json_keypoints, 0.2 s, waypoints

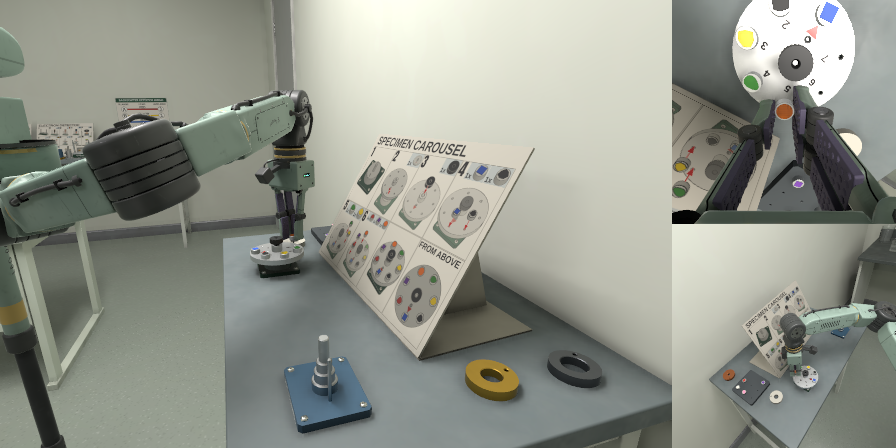R 681 25 74, -1 0 -100, -58 82 0, 16. Base. Camera 548 -728 308, 28 92 -28, 96 -29 -1
{"arm": {"points": [681.3, 24.6, 194.4, 691.0, 10.0, 74.4, 670.4, 39.1, 74.4]}, "base": [0.0, 0.0, 0.000]}

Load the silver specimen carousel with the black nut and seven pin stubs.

{"arm": {"points": [681.3, 24.6, 191.4, 689.1, 12.6, 71.4, 672.2, 36.4, 71.4]}}
